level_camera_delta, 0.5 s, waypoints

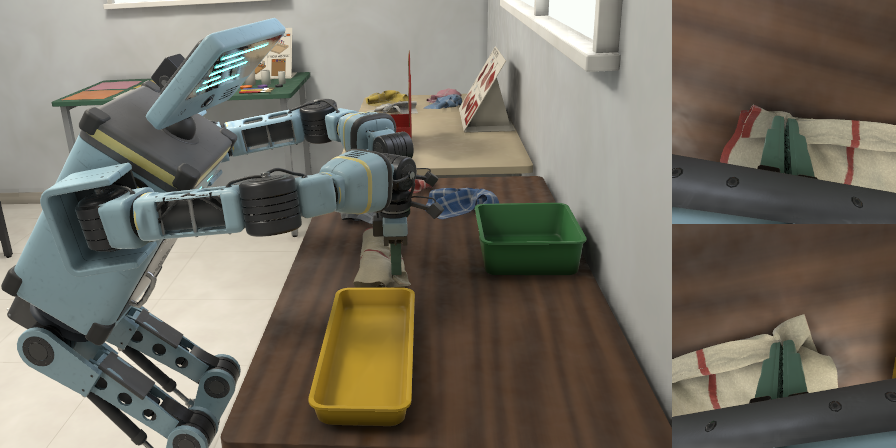R 90 616 1351, 0 100 1, -6 1 -100, 2. L 103 616 1525, 0 100 1, -13 1 -99, 3. Base. Camera 645, -2 35 93, 100 6 0

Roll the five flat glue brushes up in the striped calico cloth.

R500500500500500501538 L500500500499500500537 B500500500
